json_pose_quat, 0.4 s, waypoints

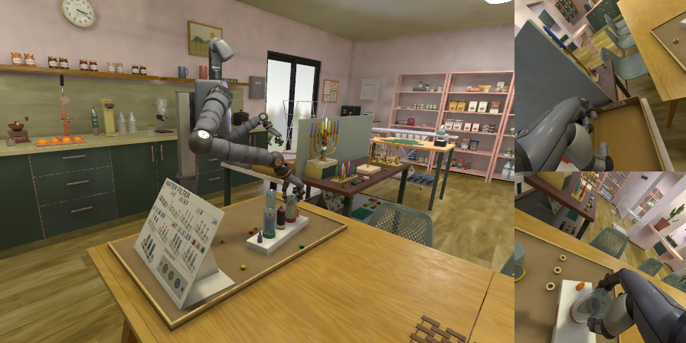R 389 -421 912, 0 1 -100, 96 28 0, 45, tips 15 16 124, 24 76 126, 6 77 125, -10 41 57, -22 41 52. L 460 319 1018, 0 0 -100, -86 51 0, 28, tips 16 -17 107, 16 -77 108, 6 -44 74, -10 -41 66, -21 -39 59. Base. Camera 56 -1550 1361, 14 95 -27, 99 -14 3
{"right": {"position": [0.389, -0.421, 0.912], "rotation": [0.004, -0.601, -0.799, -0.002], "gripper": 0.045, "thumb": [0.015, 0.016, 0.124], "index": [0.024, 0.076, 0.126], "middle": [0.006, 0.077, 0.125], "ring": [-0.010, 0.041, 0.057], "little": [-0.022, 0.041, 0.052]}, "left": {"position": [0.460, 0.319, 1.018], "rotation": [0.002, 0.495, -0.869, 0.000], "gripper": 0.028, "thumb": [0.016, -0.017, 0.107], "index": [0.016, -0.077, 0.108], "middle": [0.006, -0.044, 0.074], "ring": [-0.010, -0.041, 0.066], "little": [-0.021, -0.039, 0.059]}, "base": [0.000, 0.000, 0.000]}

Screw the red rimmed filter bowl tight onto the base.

{"right": {"position": [0.390, -0.422, 0.911], "rotation": [0.000, -0.859, -0.512, 0.002], "gripper": 0.031, "thumb": [0.017, 0.034, 0.121], "index": [0.023, 0.067, 0.124], "middle": [0.006, 0.068, 0.123], "ring": [-0.010, 0.042, 0.056], "little": [-0.021, 0.041, 0.052]}, "left": {"position": [0.460, 0.320, 1.018], "thumb": [0.016, -0.017, 0.106], "index": [0.016, -0.076, 0.107]}}
